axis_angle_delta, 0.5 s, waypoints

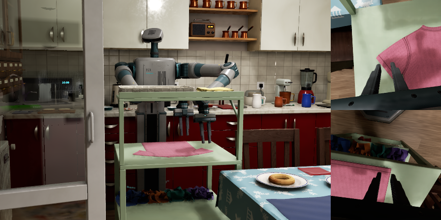R 460 134 856, 26 0 -97, 0 100 -1, 28. L 716 202 856, 34 0 -94, 1 -100 0, 29. Base. Camera 2793 -467 1301, -97 20 -12, 20 98 1

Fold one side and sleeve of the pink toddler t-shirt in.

right position: 1.6 -0.7 -3.9; rotation: 0.10 -1.00 -0.01 4.7
left position: 1.5 -0.9 -3.7; rotation: 0.64 -0.06 -0.77 0.7
base: 0.0 0.0 0.0
